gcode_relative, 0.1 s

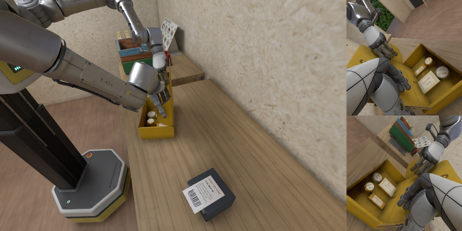R 674 -94 185, 25 0 -97, 0 100 0, 48, tips 9 -7 133, 25 57 136, 7 58 136, -11 70 131. L 673 108 185, 26 0 -97, 0 100 0, 44, tips 11 -2 133, 25 -60 136, 6 -64 135, -11 -67 131. Base. Camera 737 -632 614, -3 74 -67, 100 -1 -6

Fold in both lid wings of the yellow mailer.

T1 G91 G1 X0.5 Y1.6 Z0.1 A0.0 B0.0 C0.0 S39.1
T1 M100 (thumb) -0.5 6.1 1.1
T1 M100 (index) -0.9 -0.5 -1.7
T1 M100 (middle) 0.0 2.9 -0.9
T1 M100 (ring) -0.1 -3.6 0.0
T2 G91 G1 X0.1 Y-1.2 Z0.3 A0.0 B0.0 C0.0 S39.3
T2 M100 (middle) 0.0 1.3 0.0
T2 M100 (ring) 0.0 1.6 0.0
